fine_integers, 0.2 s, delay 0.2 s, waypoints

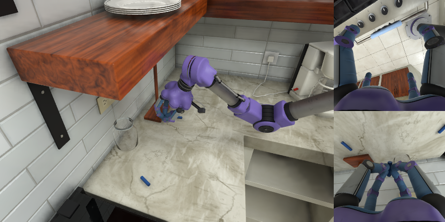R 675 -456 165, 43 -18 -89, 89 28 37, 7, tips 0 -13 175, 15 5 175, 3 14 175, -12 -5 174. L 444 406 299, 0 0 -100, 0 -100 0, 195, tips 0 110 179, 110 0 179, 0 -110 179, -110 0 179. Camera 660 270 726, 1 -80 -60, -100 1 -2
67543,-45575,16462,16428,21054,1732,706,0,-1299,17483,1453,467,17530,333,1367,17517,-1220,-507,17438,44390,40566,29930,-31392,-5,12,19540,0,10979,17881,10987,0,17877,2,-10986,17877,-10986,-5,17877

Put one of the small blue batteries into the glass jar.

74265,-45493,18078,15612,20692,1732,0,0,643,16130,-1654,-48,15125,29,-1730,15119,1674,13,15143,44394,40560,29925,-31417,-5,1,19540,0,10979,17881,10987,0,17877,2,-10986,17877,-10987,-5,17877
